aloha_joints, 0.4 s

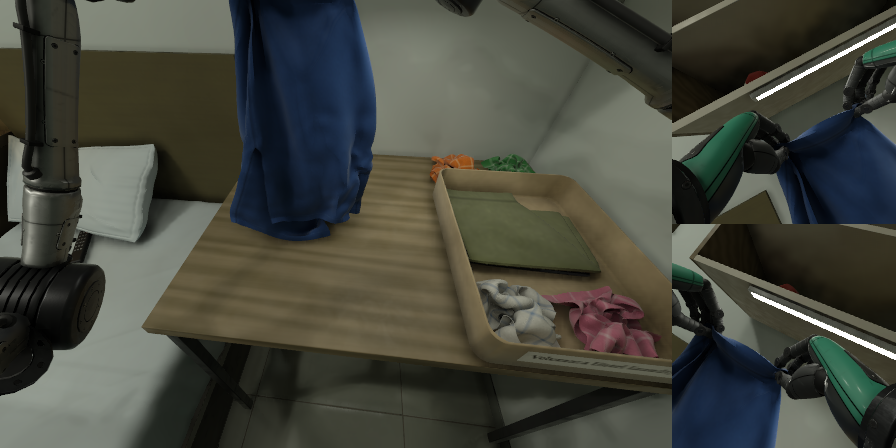R joints 100 37 -68 100 24 -46 68, 657 -16 1265, 75 36 -55, 54 13 83, 0, tips 19 48 121, 29 54 125, 4 55 124, -12 51 121, -28 53 109. L joints 66 23 -15 103 35 -56 15, 657 133 1265, 75 -37 -55, -54 13 -83, 0, tips 14 -52 120, 23 -58 126, 3 -54 125, -13 -51 122, -28 -52 109. Torso joints 221. Base. Head 0 35. Camera 154 0 1275, 72 0 -70, 0 -100 0
[1.147, 0.393, -0.253, 1.802, 0.606, -0.985, 0.262, 0.00, 0.014, -0.052, 0.120, 0.023, -0.058, 0.126, 0.003, -0.054, 0.125, -0.013, -0.051, 0.122, -0.028, -0.052, 0.109, 1.753, 0.643, -1.184, 1.748, 0.413, -0.805, 1.178, 0.00, 0.019, 0.048, 0.121, 0.029, 0.054, 0.125, 0.004, 0.055, 0.124, -0.012, 0.051, 0.121, -0.028, 0.053, 0.109, 0.221, 0.000, 0.000, 0.000, 0.001, 0.618]

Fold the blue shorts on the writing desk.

[1.256, 0.330, -0.302, 1.503, 0.655, -0.807, 0.128, 0.00, 0.020, -0.074, 0.107, 0.020, -0.036, 0.116, 0.005, -0.047, 0.121, -0.013, -0.051, 0.122, -0.028, -0.052, 0.109, 1.755, 0.519, -1.204, 1.450, 0.391, -0.621, 1.120, 0.00, 0.020, 0.075, 0.105, 0.020, 0.037, 0.116, 0.005, 0.048, 0.121, -0.012, 0.051, 0.121, -0.028, 0.054, 0.109, 0.221, 0.000, 0.000, 0.000, 0.001, 0.618]
